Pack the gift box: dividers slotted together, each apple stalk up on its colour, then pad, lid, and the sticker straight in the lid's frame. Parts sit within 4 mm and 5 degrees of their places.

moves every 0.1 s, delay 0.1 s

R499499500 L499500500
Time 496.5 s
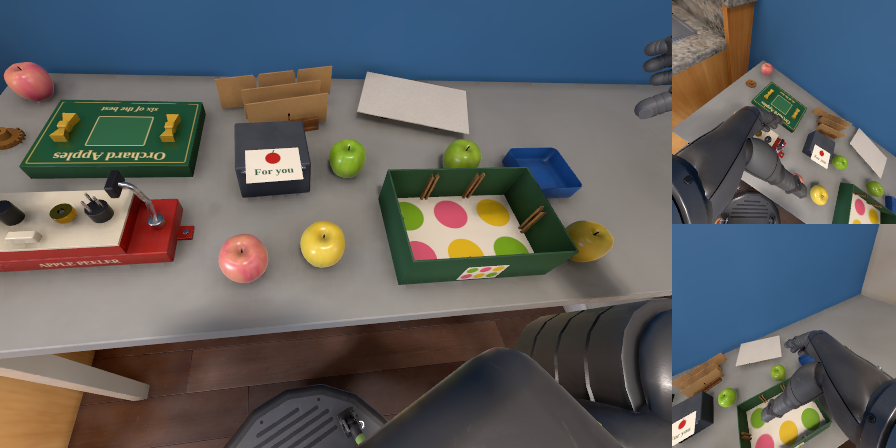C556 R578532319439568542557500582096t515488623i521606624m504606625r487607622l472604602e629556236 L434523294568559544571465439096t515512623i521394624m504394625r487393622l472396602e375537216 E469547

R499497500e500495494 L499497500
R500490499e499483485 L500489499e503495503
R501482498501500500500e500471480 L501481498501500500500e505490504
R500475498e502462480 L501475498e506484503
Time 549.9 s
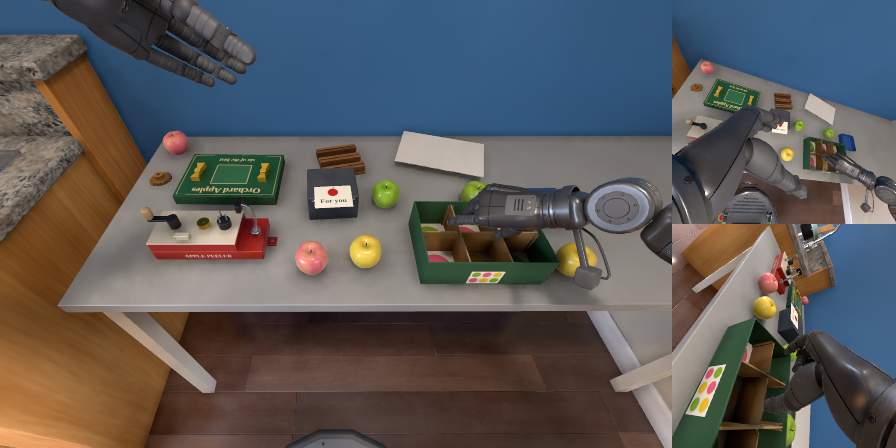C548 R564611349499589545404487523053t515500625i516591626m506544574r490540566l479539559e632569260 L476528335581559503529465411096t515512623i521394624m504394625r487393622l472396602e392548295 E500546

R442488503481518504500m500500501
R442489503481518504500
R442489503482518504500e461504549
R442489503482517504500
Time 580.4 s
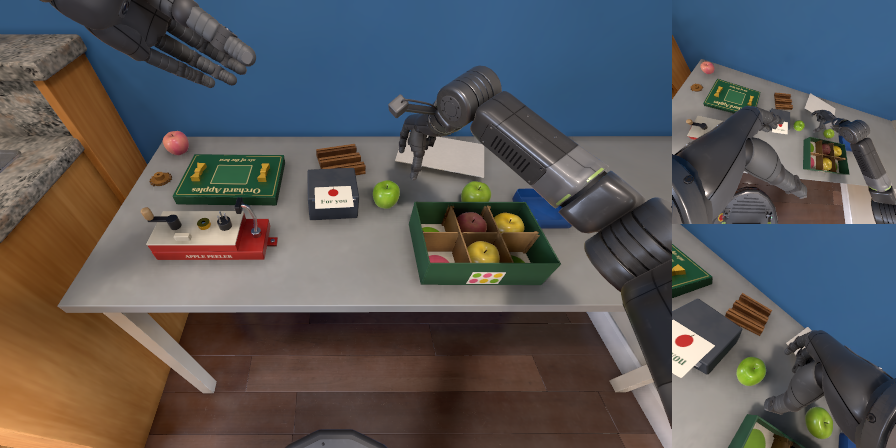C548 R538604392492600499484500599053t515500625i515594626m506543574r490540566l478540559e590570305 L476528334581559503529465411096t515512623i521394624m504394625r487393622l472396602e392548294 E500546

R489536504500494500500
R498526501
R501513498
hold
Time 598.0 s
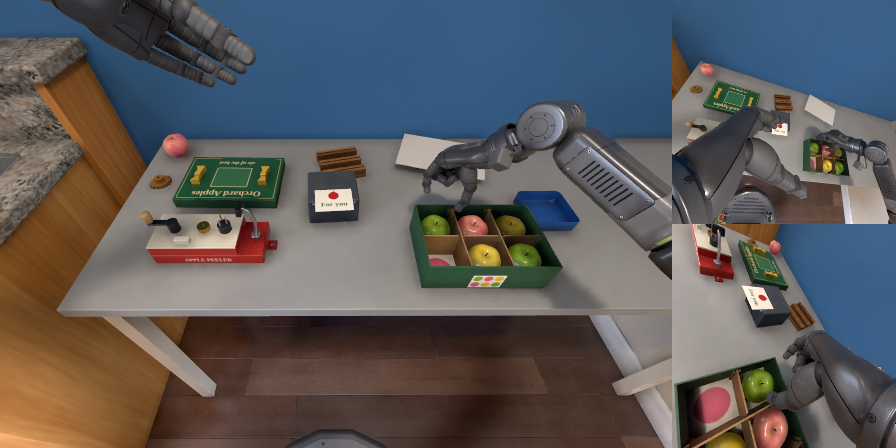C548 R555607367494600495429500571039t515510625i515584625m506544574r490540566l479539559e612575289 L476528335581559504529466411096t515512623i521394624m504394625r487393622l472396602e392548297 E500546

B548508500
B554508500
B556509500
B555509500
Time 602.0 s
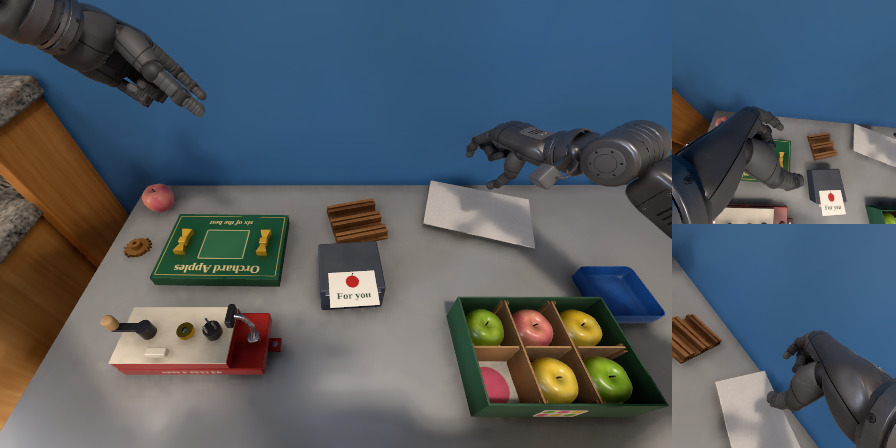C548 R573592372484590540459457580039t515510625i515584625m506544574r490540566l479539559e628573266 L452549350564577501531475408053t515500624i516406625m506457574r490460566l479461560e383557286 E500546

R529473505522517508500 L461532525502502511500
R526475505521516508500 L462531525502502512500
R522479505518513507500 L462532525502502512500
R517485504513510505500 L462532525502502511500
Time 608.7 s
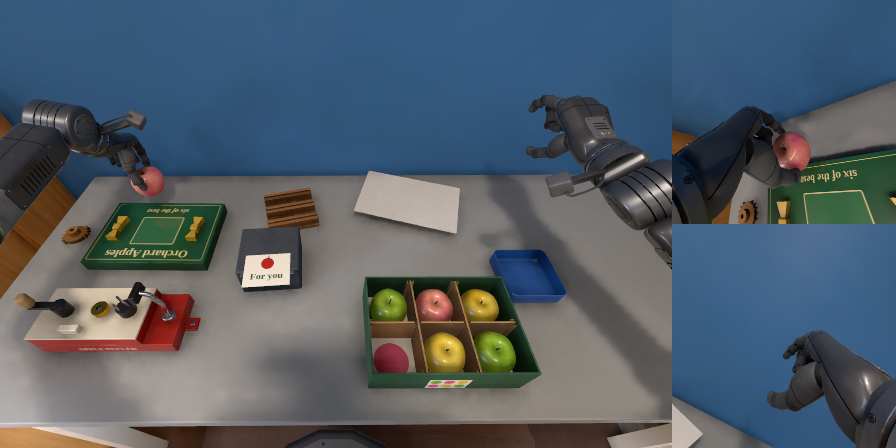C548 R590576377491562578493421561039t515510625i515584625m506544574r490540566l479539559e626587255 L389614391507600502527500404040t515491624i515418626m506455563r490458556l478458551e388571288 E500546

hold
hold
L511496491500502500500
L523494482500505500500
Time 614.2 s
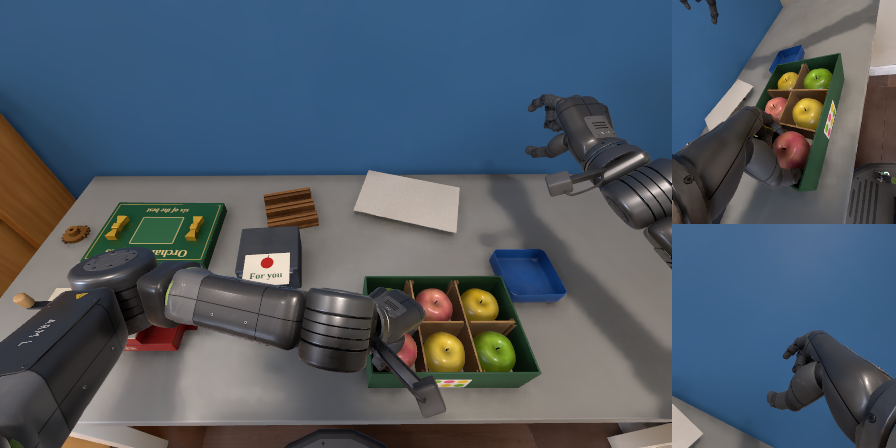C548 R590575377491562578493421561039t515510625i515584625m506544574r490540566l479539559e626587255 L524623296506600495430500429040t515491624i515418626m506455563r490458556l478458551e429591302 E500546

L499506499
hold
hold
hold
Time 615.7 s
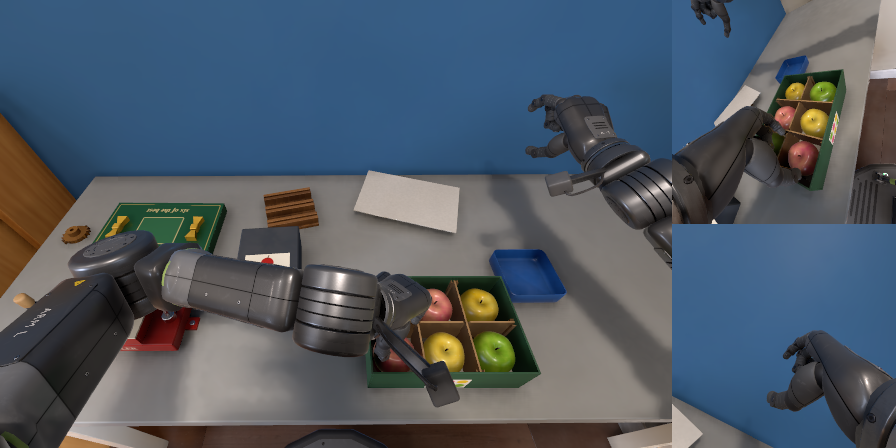C548 R590575377491562578493421561039t515510625i515584625m506544574r490540566l479539559e626587256 L524610296506600495430500429040t515491624i515416626m506455568r490460560l478459554e431585305 E500546

L499494500m500501505r500500502l501500502
Lr500500502l500500502
Lr500500502
L499499499r500500502
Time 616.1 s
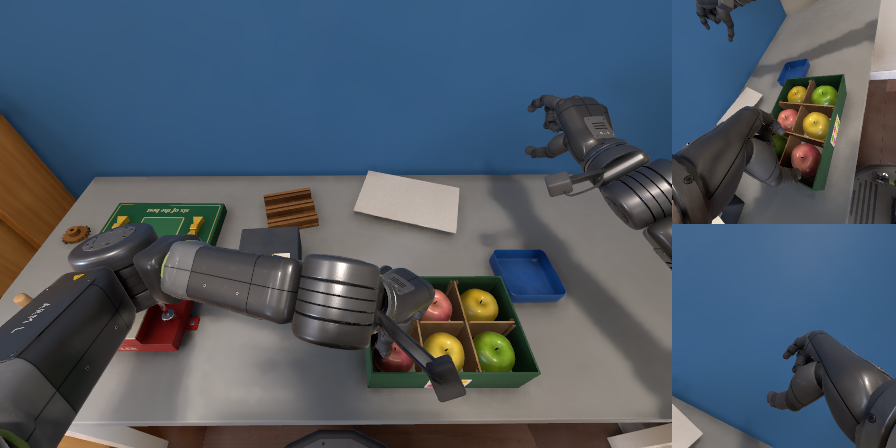C548 R590576377491562578493421561039t515510625i515584625m506544574r490540566l479539559e626587256 L524608296506600495430500429040t515491624i515415626m506456574r490460564l478460559e432583306 E500546

Rt500513500i503494500m499499496r500500497l500500497 Lr500500502l501501501
Rt499513500
Rt500513500i503494500
Rt500508500i502495500m500500497r500499498l501499498
Ri502495500m500500497r500499498
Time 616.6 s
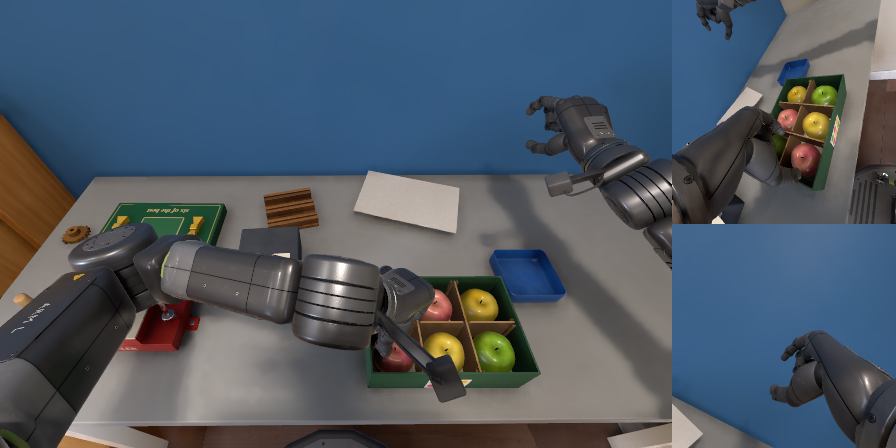C548 R590576377491562578493421561024t515522625i518578625m505543571r490540563l478539556e626587256 L524607296506600495430500429040t515491624i515415626m506456574r490460566l479461560e432583306 E500546

Ri502495500m500499497
Ri502496500m500499498r500499498l500499499
Rm500499498r500499498
Rm500499498r500499498
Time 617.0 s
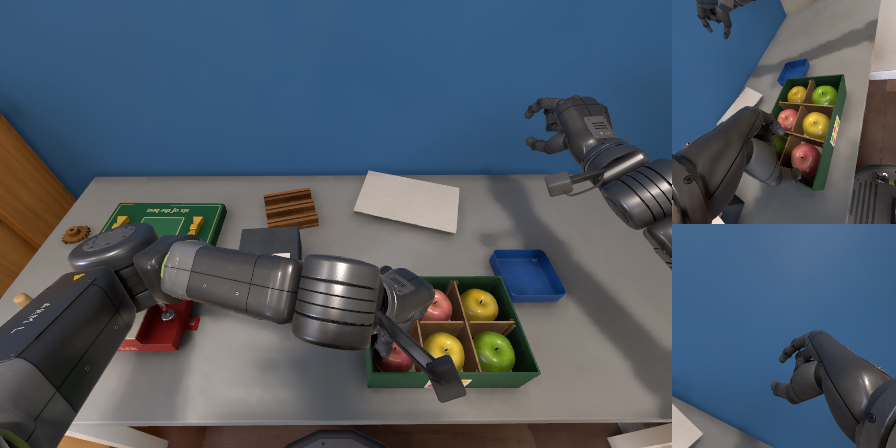C548 R590576377491562578493421561016t515526625i520572625m505542567r490539561l479538555e626587256 L524607296506600495430500429040t515491624i515415626m506456574r490460566l479461560e432583306 E500546

Rm500499498
Rm500499498
hold
hold
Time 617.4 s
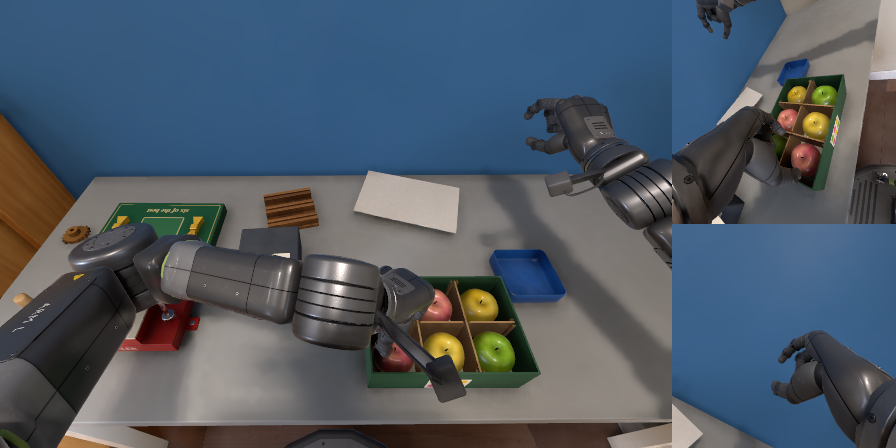C548 R590576377491562578493421561015t515526625i521571625m506541565r491538559l479537554e626587256 L524607296506600495430500429040t515491624i515415626m506456574r490460566l479461560e432583306 E500546

R498501500498502503500 L491497510502499500500
R497504500495505506500 L482495521503497499500
R494506501491509511500 L472492533505496498500
R493509502488512514500 L467491539507495497500
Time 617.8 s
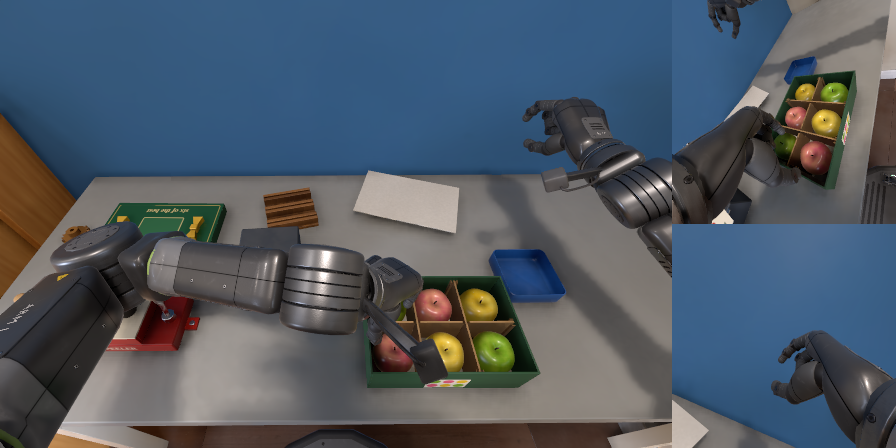C548 R589577377491564577498423564014t515526625i521571625m506540564r491538559l479537554e624588257 L521607300506600497431502428040t515491624i515415626m506456574r490460566l479461560e428582306 E500546

R492511502486514517500 L464491543508494497500
R493513502485516519500 L465491543508494497500
R494513502484516519500 L465491543508494497500e461490485
R494514503484516519500 L465491543508494497500
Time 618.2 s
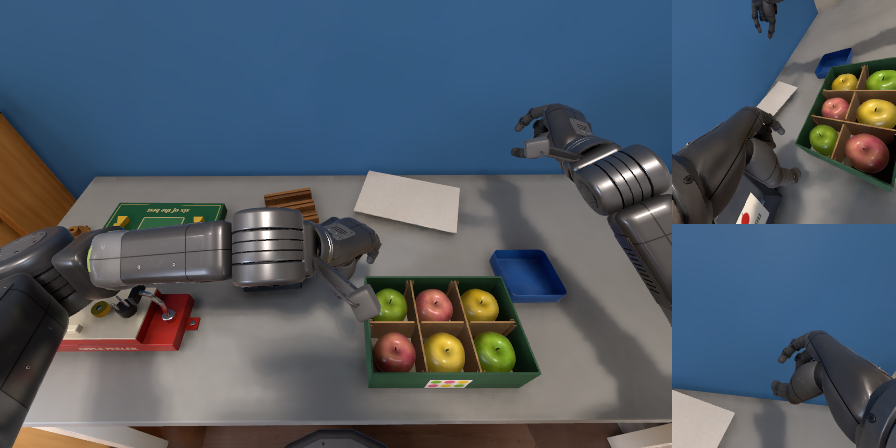C548 R587583378488576564532442575014t515526625i521571625m506540564r491538559l479537554e618595264 L507603320510599509438513423040t515491624i515415626m506456574r490460566l479461560e411580301 E500546

R493514503484516519500 L465490542508494497500
R493514502484516519500 L465491542507494497500
R494513502484516519500 L464491542507494497500
R494514502484516519500 L464491542508494497500
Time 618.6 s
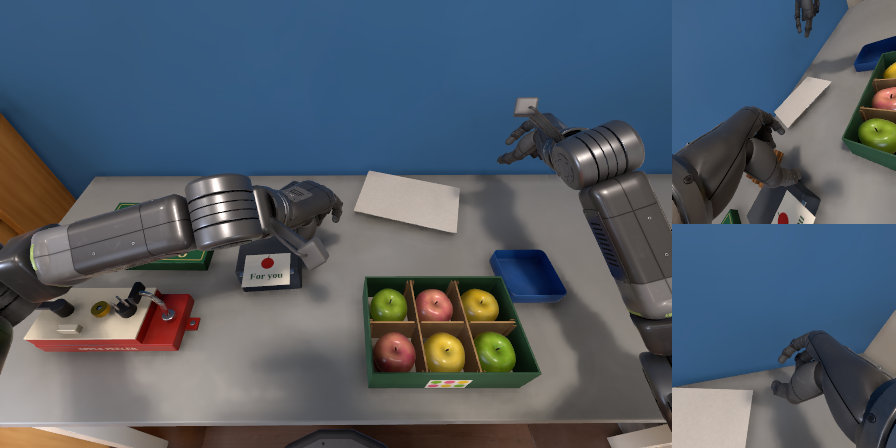C548 R584589379478584549560472575014t515526625i521571625m506540564r491538559l479537554e608598274 L493599338513597520445524420040t515491624i515415626m506456574r490460566l479461560e398576294 E500546

R494514502484516519500e481496523 L462490540509494497500
R494514502484515519500 L461489537509494497500
R495514501484515519500 L458488535509493497500
R495515501484516519500 L456488532510492497500e480494481
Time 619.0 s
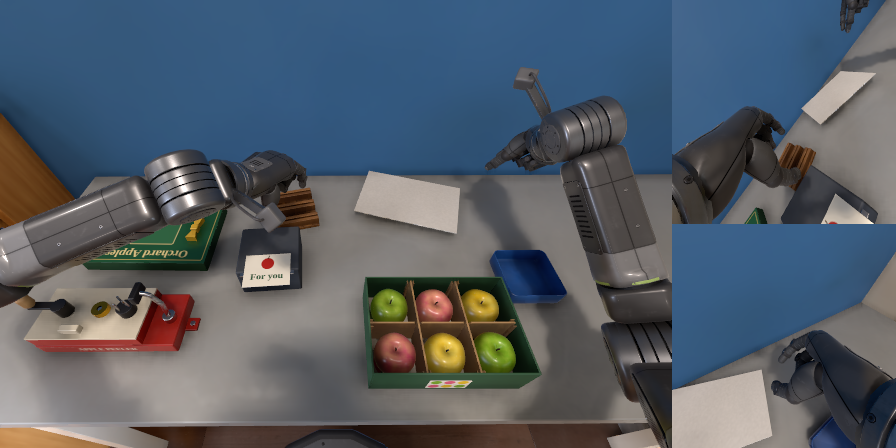C548 R582596379464586536578507562014t515526625i521571625m506540564r491538559l479537554e600598283 L478596354515594532453535419040t515491624i515415626m506456574r490460566l479461560e389574287 E500546

R494515502484516519500 L454487529511492496500e480494479
R494515502484516519500 L453486526511492496500
R495515502484515519500 L451486522511492496500
R495516501484515519500 L450485518511491496500
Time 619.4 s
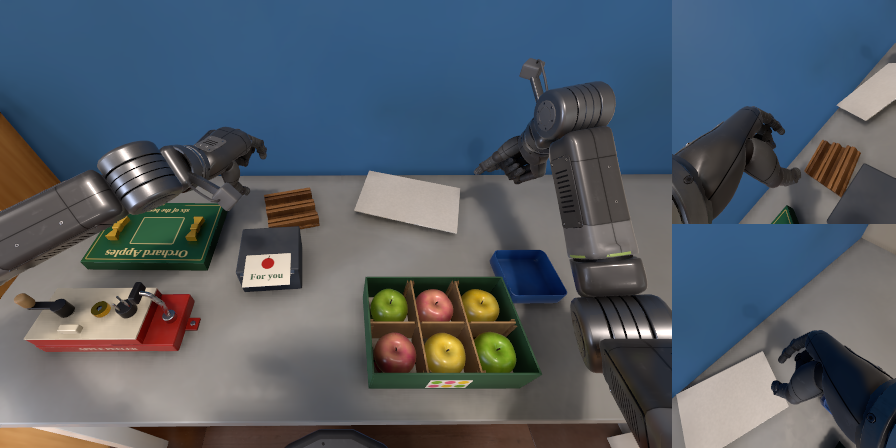C548 R579602380448581527583541538014t515526625i521571625m506540564r491538559l479537554e592596290 L459590367515587547464549420040t515491624i515415626m506456574r490460566l479461560e381572279 E500546

R496516501484516519500 L448484514512491496500
R495516501484516519500 L448484511512491495500
R495516501484516519500 L447484508512491495500
R495519500485515518500 L446484506512491495500
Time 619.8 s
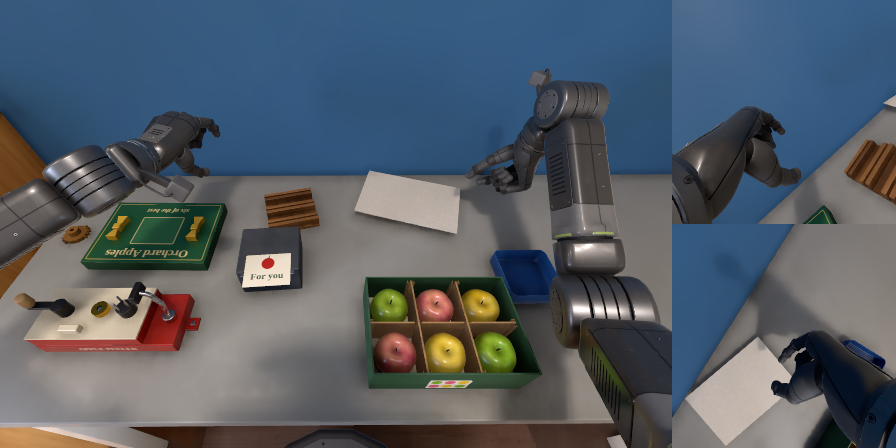C548 R576609381433570523573567508014t515526625i521571625m506540564r491538559l479537554e586593296 L438584373514577562477563426040t515491624i515415626m506456574r490460566l479461560e375572268 E500546

R496525500487513516500 L448484504512491496500e489497475
R497532500490510513500 L450484503512491496500
R500533500494506507500 L458486502510492497500
R501530499 L469490501507494498500
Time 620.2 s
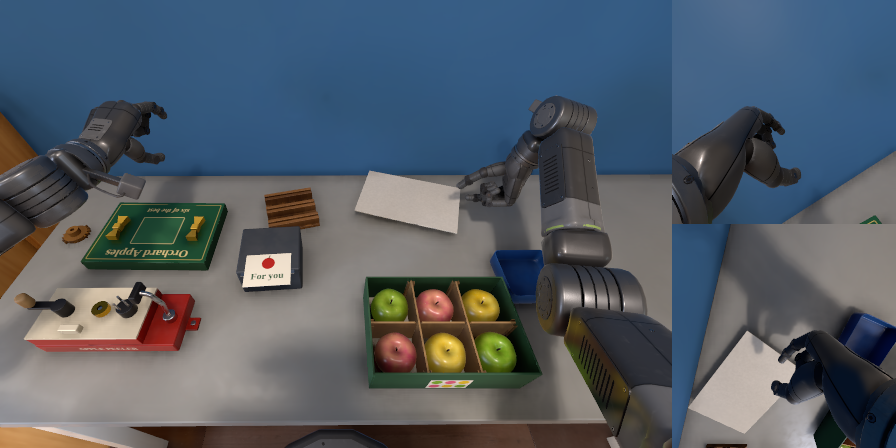C548 R574619381423559524557581484014t515526625i521571625m506540564r491538559l479537554e582591299 L417577375510565575490576435040t515491624i515415626m506456574r490460566l479461560e370571257 E500546

R501517499 L484494500504497499500
L495497500
R501500499
L501498499
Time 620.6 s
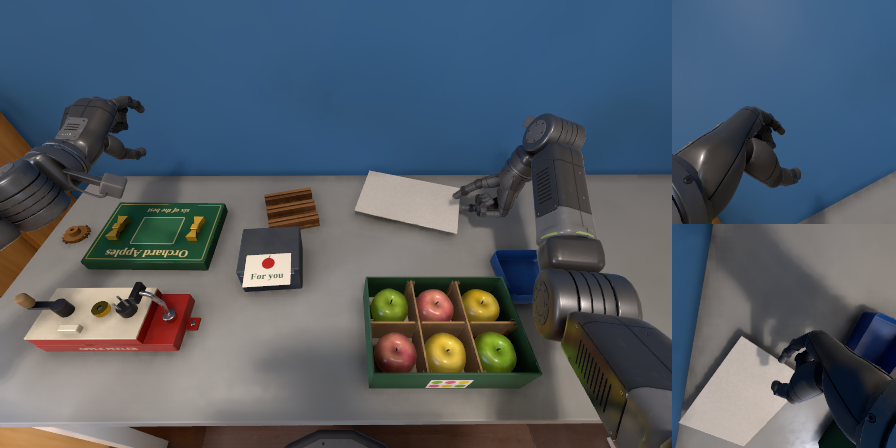C548 R574626381423559524556581483014t515526625i521571625m506540564r491538559l479537554e582593298 L410576376508562578493579439040t515491624i515415626m506456574r490460566l479461560e369572254 E500546

hold
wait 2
R501498500 L503499499
R502498500
L502498499
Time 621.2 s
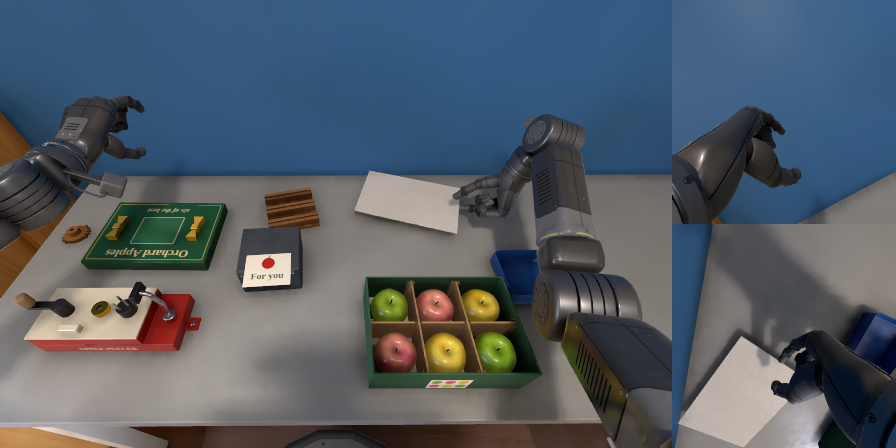C548 R574626381423559524557581483014t515526625i521571625m506540564r491538559l479537554e582593298 L411576376508562578493579439040t515491624i515415626m506456574r490460566l479461560e369572254 E500546

hold
hold
hold
R500509499
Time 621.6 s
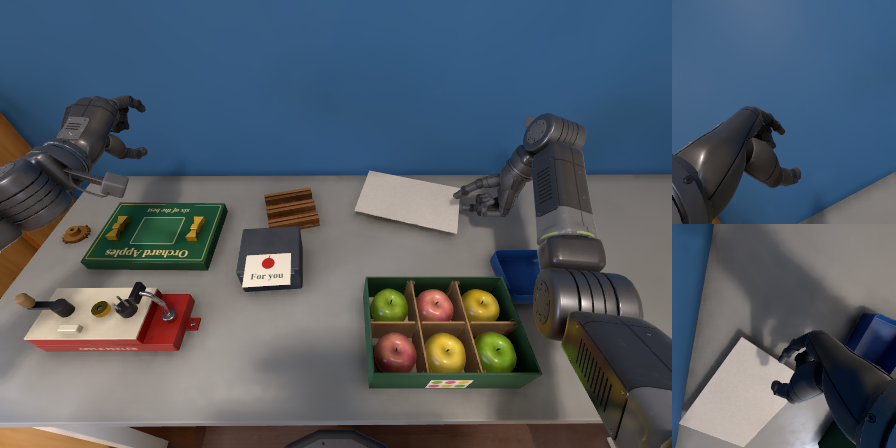C548 R575626381423559524557581483014t515526625i521571625m506540564r491538559l479537554e582593298 L411575376508562578493579439040t515491624i515415626m506456574r490460566l479461560e369572254 E500546

R499517499
R494517500
R490509503
R486504504
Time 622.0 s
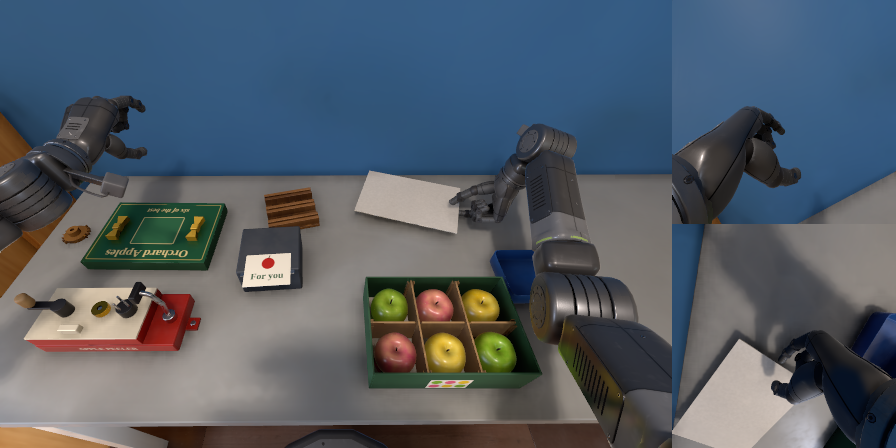C548 R573631382423559524556581483014t515526625i521571625m506540564r491538559l479537554e581594297 L411575376508562578493579439040t515491624i515415626m506456574r490460566l479461560e369572254 E500546

R486500504
R490499502
hold
hold
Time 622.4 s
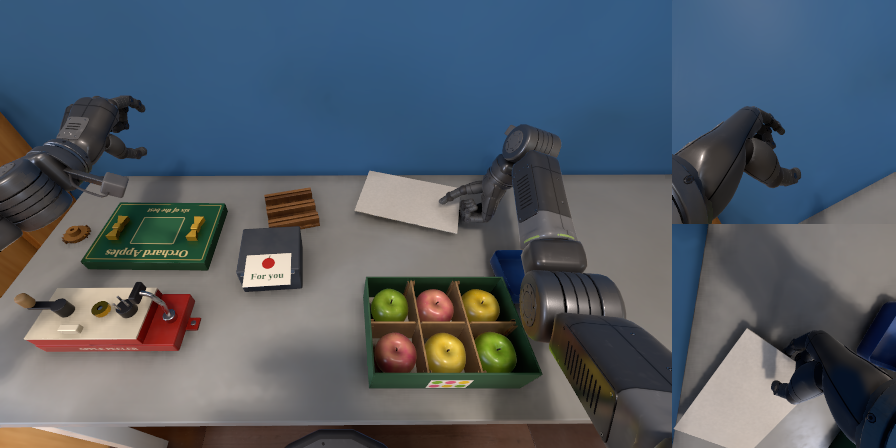C548 R568632383423559524557581483014t515526625i521571625m506540564r491538559l479537554e578594298 L411575376508562578493579439040t515491624i515415626m506456574r490460566l479461560e369572254 E500546

hold
Rt500513499
Rt502522494
Rt503522493
Rt504521491
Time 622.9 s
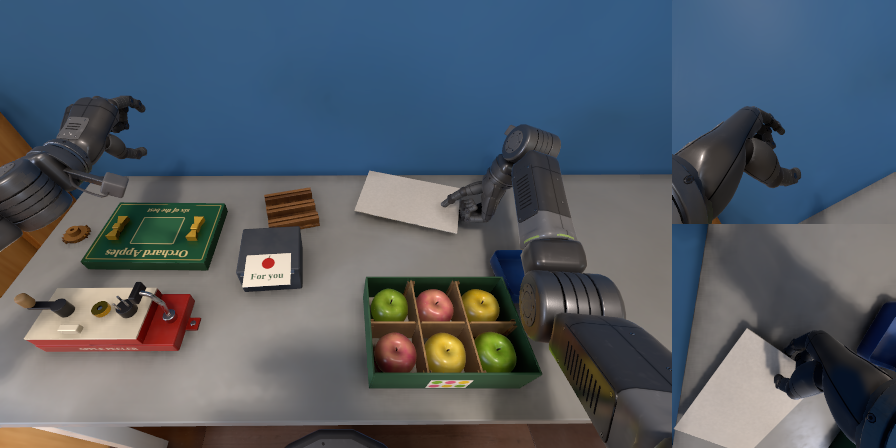C548 R568632383423559524557581483000t516541622i521571625m506540564r491538559l479537554e578594298 L411575376508562578493579439040t515491624i515415626m506456574r490460566l479461560e369572254 E500546

Rt503517492
Rt503517491
Rt503517489
Rt503517489i499496500
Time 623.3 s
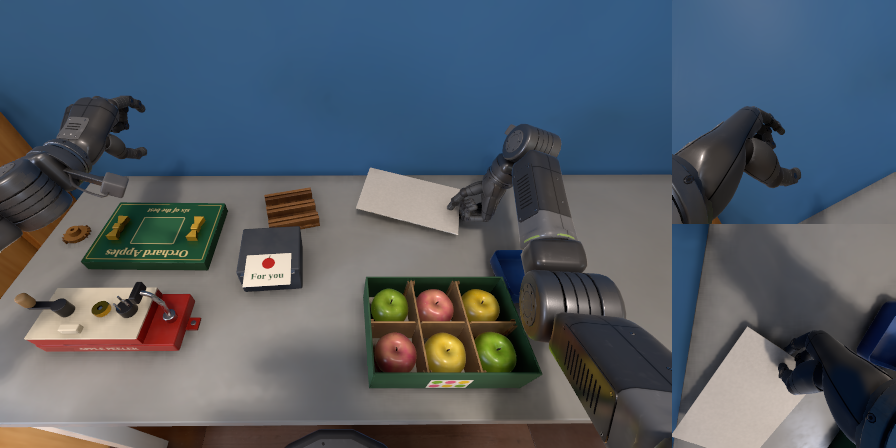C548 R568632383423559524556581483000t519556616i521574626m506540564r491538559l479537554e578594299 L411575376508562578493579439040t515491624i515415626m506456574r490460566l479461560e369572254 E500546

Ri499492499
Ri499490498
Rt503511492i500489498
Rt502509494
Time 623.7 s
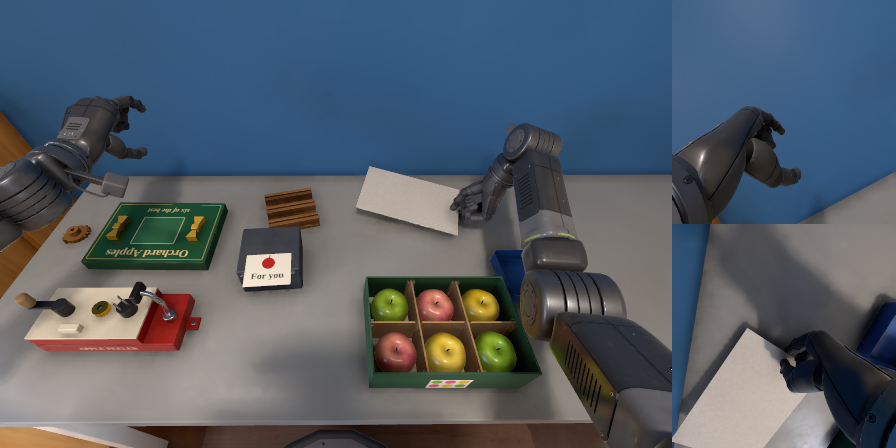C548 R569631383423559524556581483000t520561613i520575626m505541564r491538559l479537554e578594299 L411576376508562578493579439040t515491624i515415626m506456574r490460566l479461560e369572254 E500546

R500501499500500500500
R500496499
R500486499
R500474499
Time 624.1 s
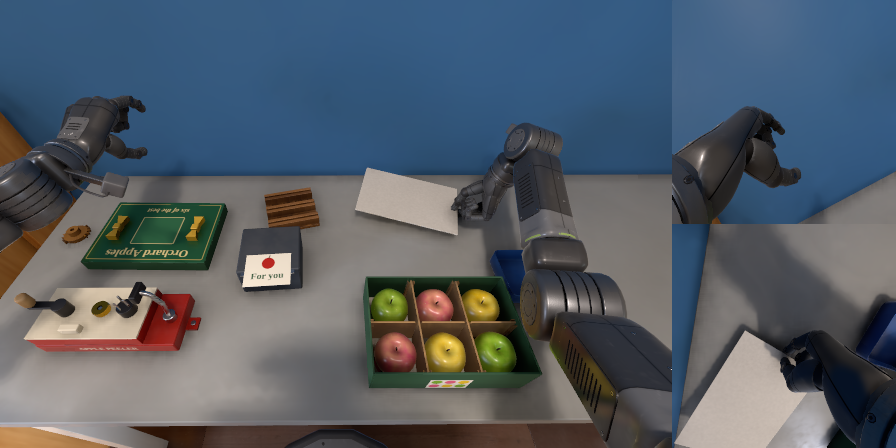C548 R569631383423559524556581483000t521563612i521573625m505541564r491538559l479537554e578594299 L411576376508562578493579439040t515491624i515415626m506456574r490460566l479461560e369572254 E500546

R501462499t501508495
R501456499t501509493
R501454499t501511492
R500459499t501511491
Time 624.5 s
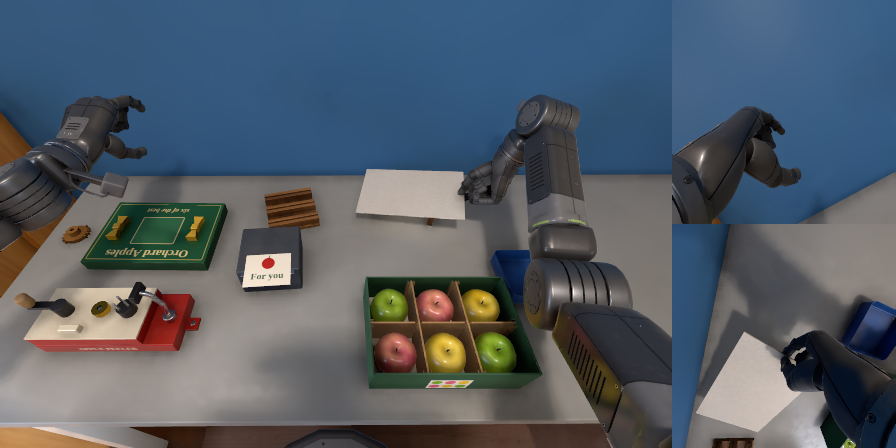C548 R569616383423559524556581483000t521564611i521572625m505541564r491538559l479537554e578591301 L411575376508562578493579439040t515491624i515415626m506456574r490460566l479461560e369572254 E500546

R501468499t501512491
R501480499t502511490
R501490499
hold
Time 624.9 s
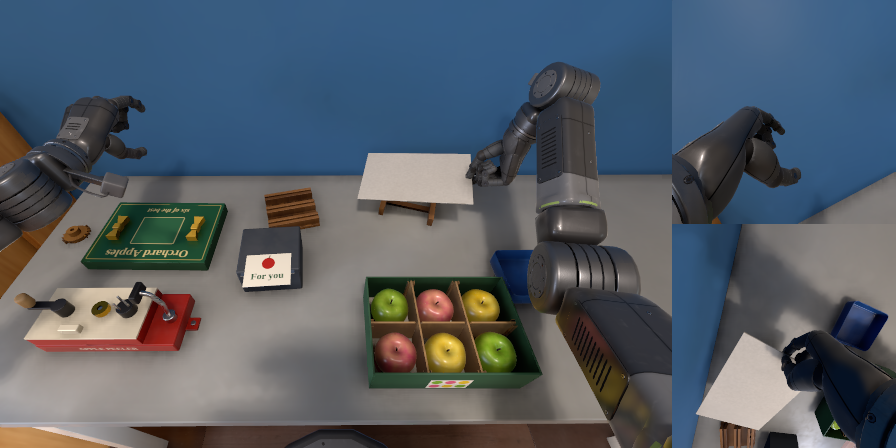C548 R569605383423559524557581483000t521566610i521574625m505541564r491538559l479537554e579585303 L411575376508562578493579439040t515491624i515415626m506456574r490460566l479461560e369572254 E500546

hold
hold
hold
hold
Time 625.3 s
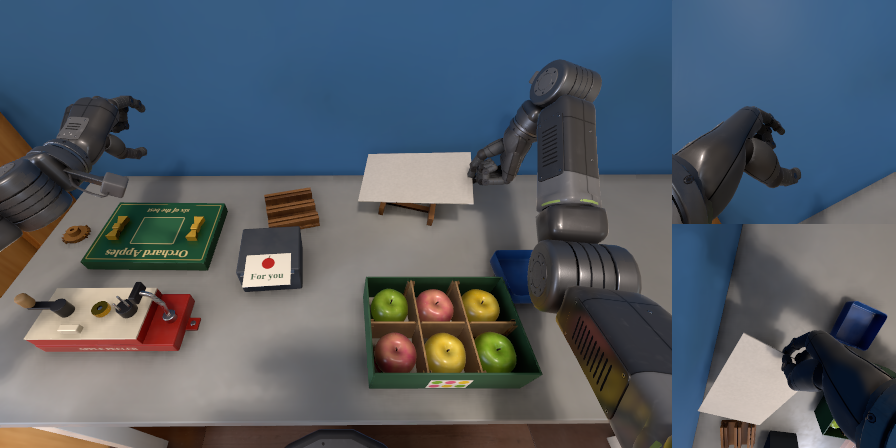C548 R569604383423559524556581483000t521567608i521575626m505541564r491538559l479537554e579585304 L411575376508562578493579439040t515491624i515415626m506456574r490460566l479461560e369572254 E500546

R500500499
hold
hold
hold
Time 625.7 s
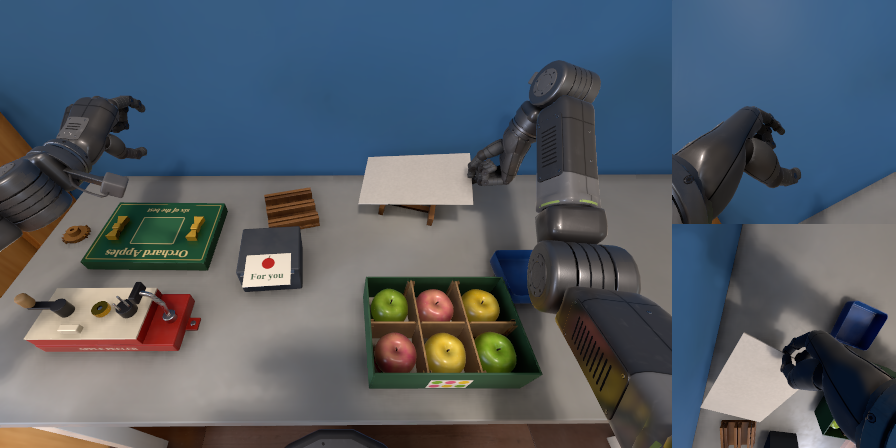C548 R568605383423559524556581483000t521568608i521576626m505541565r491538559l479537554e579585304 L411575376508562578493579439040t515491624i515415626m506456574r490460566l479461560e369572254 E500546

B497503500
Rt497508493l499500500 B488511500
Rt496508493 B477522500
B469531500
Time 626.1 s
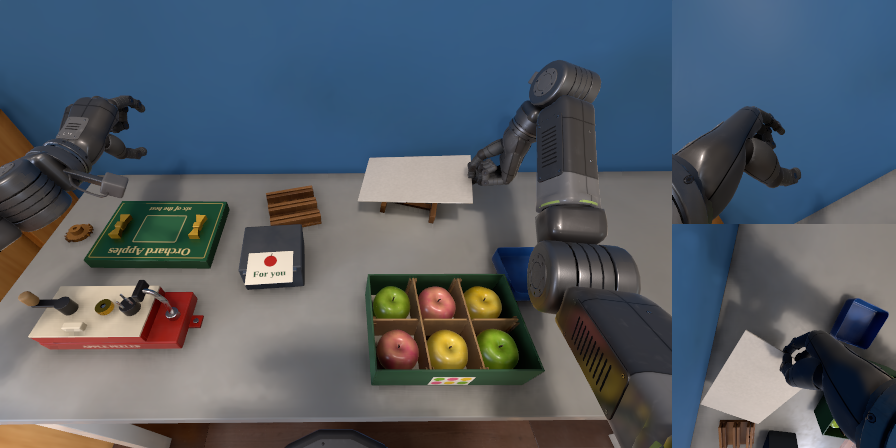C549 R568606382423559524556581482000t520569607i521577626m505541564r491538559l478537554e578585303 L410576375507562578493578438040t515491624i515415626m506456574r490460566l479461560e369572253 E500546

B465535501
L498500498500500499500 B466533501
Rt499507494 B474525500
B485515500
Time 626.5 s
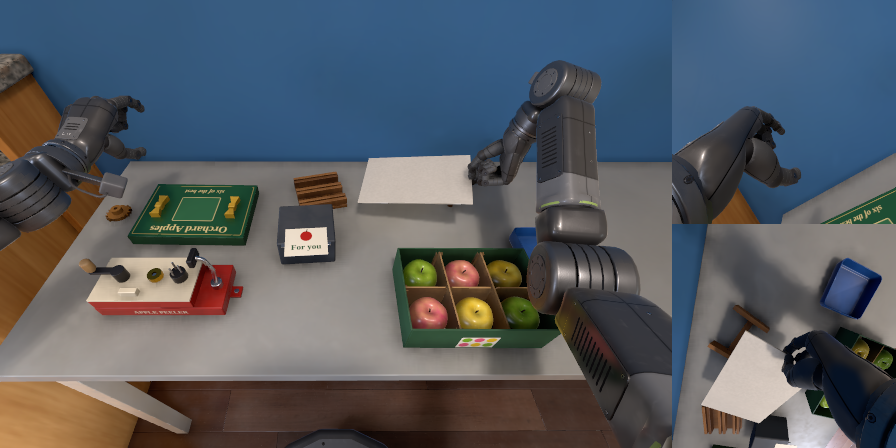C548 R569604383423559524557581483000t518569606i521577626m505541564r490538559l478537554e582585306 L411575376508561579494579439040t515491624i515415626m506456574r490460566l479461560e372572256 E500546

hold
hold
hold
hold
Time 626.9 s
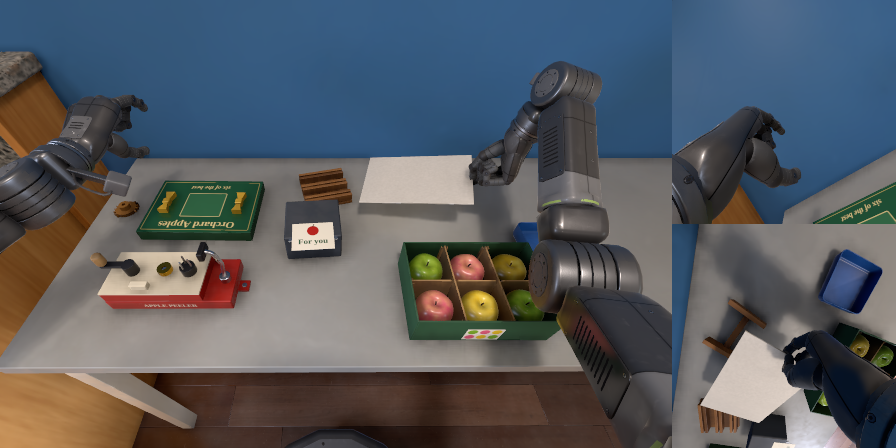C548 R569605383423559524556581483000t518569606i521577626m505541564r490538559l478537554e579585303 L412575376508562578494579438040t515491624i515415626m506456574r490460566l479461560e369572254 E500546

hold
hold
L500499498
hold
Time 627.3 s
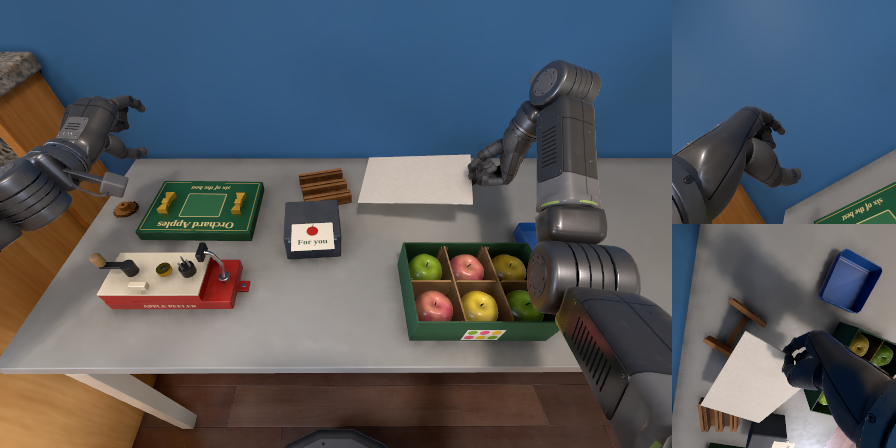C548 R568604383423559524556581483000t518569606i521577626m505541564r490538559l478537554e579585304 L411575376508562578494579439040t515491624i515415626m506456574r490460566l479461560e370572254 E500546

hold
hold
hold
R505493489500499500500e514503494
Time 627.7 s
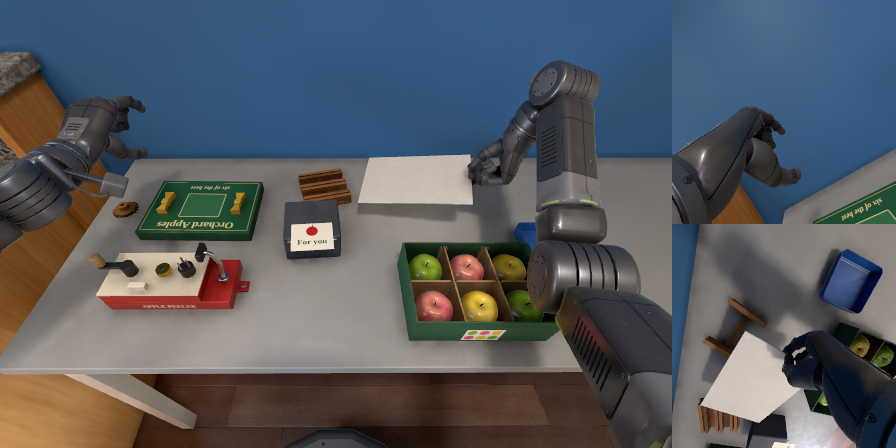C548 R568605383423559524556581483000t518569606i521577626m505541564r490538559l478537554e578585303 L411576376508562578494579439040t515491624i515415626m506456574r490460566l479461560e369572254 E500546

R510487478500498499500e536502485
R515481466499496498500e557496476
R517478457498495499500e564488471
R518477453497495499500e560483469
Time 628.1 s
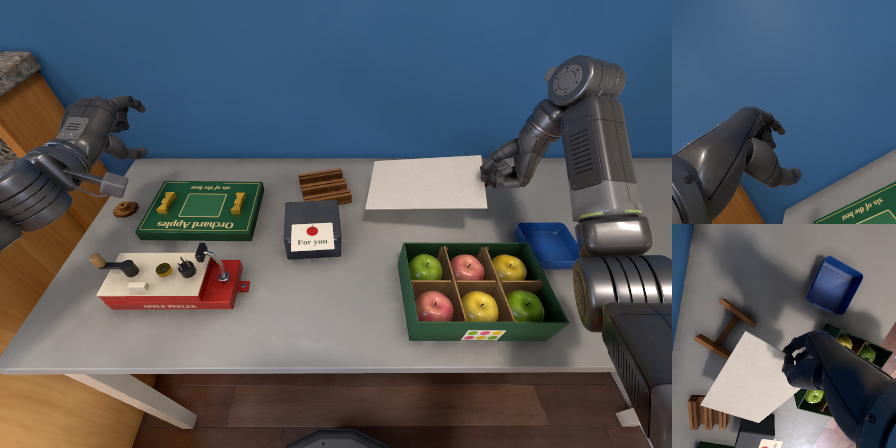C548 R572599374424561521559579484000t518569606i521577626m505541564r490538559l478537554e591585298 L411575376508562578494579439040t515491624i515415626m506456574r490460566l479461560e369572253 E500546

R517475452498494499500e553478468
R517475453498494499500e546476469
R517474453498494499500e542475467
R518475453497494498500e537474467
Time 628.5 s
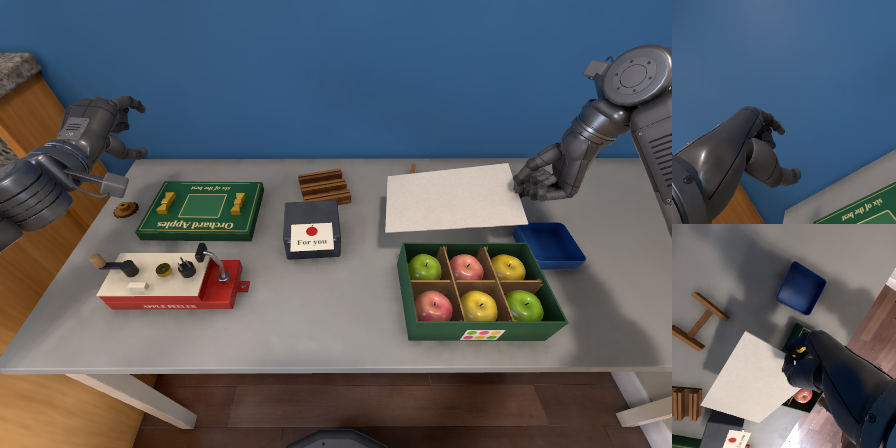C548 R579590355424563514562577486000t518569606i521577626m505541564r490538559l478537554e613578286 L411576376508562578494579439040t515491624i515415626m506456574r490460566l479461560e369572254 E500546

R518475453497494498500e533473466
R518475453498495499500e530473464
R518480453498495499500e527474461
R515498459498495498500e523476460
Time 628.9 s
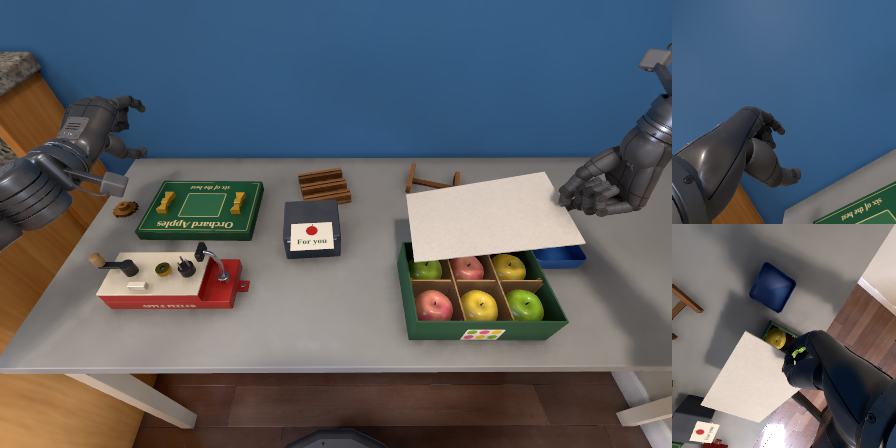C548 R586581337425566507565575488000t518569606i521577626m505541564r490538559l478537554e627567272 L411575376508562578494579439040t515491624i515415626m506456574r490460566l479461560e369572254 E500546

R512518468498495499500e519483459
R507528481499497500500e511492472
R504527492
R501516499
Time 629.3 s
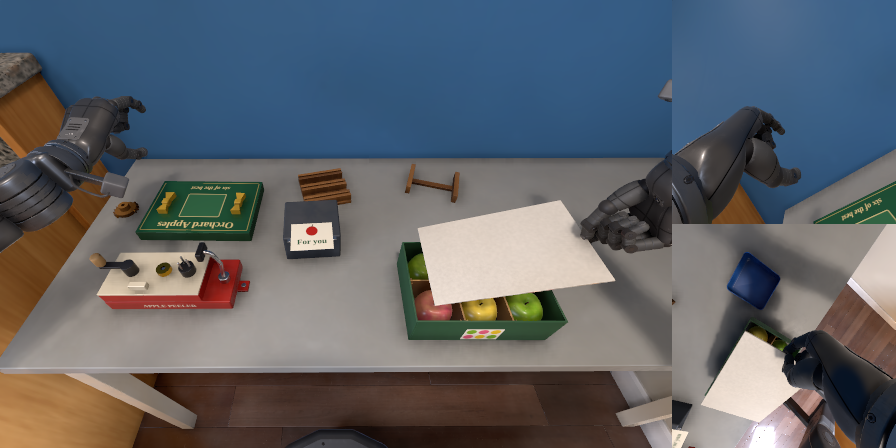C548 R590588326426567502566574490000t518569606i521577626m505541564r490538559l478537554e634560257 L411575376508562578494579439040t515491624i515415626m506456574r490460566l479461560e369572254 E500546

hold
hold
R499499500
hold
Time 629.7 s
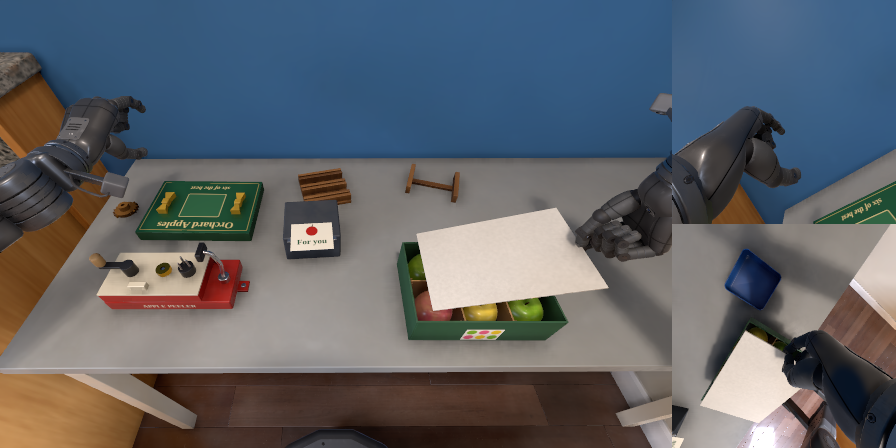C548 R590591326426567502566574490000t518569606i521577626m505541564r490538559l478537554e635561256 L411575376508562578494579439040t515491624i515415626m506456574r490460566l479461560e369572254 E500546

hold
hold
R500499500
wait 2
R499508500
R499517500
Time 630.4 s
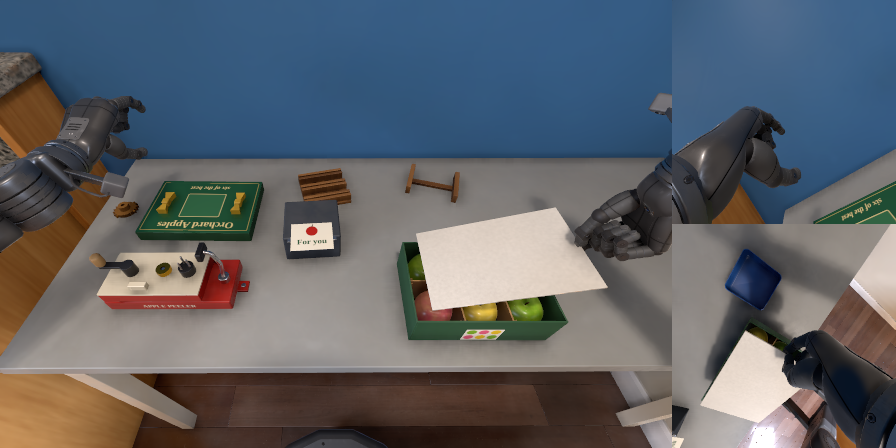C548 R590591326426567502566574490000t518569606i521577626m505541564r490538559l478537554e635561256 L411575376508562578494579439040t515491624i515415626m506456574r490460566l479461560e369572254 E500546

R500520499
R501516500
R501514500501500501500
R502514500501500503500
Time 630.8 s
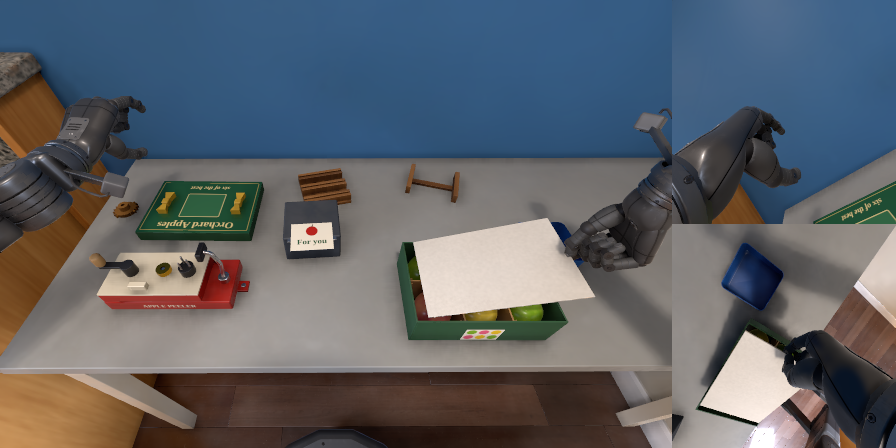C548 R590598326426567502566574491000t518569606i521577626m505541564r490538559l478537554e635562254 L411575376508562578494579439040t515491624i515415626m506456574r490460566l479461560e369572254 E500546

R504516499500500506500
R507517499500500508500
R508518500500500509500
R506516500500500508500
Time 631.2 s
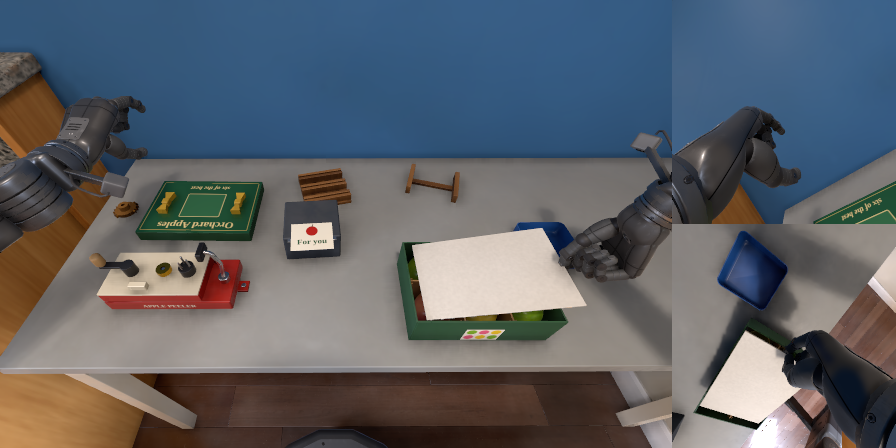C548 R592605326420560502560580491000t518569606i521577626m505541564r490538559l478537554e636562251 L411575376508562578494579439040t515491624i515415626m506456574r490460566l479461560e369572254 E500546

R503510500500500505500
hold
hold
hold
Rt494482512i500491499
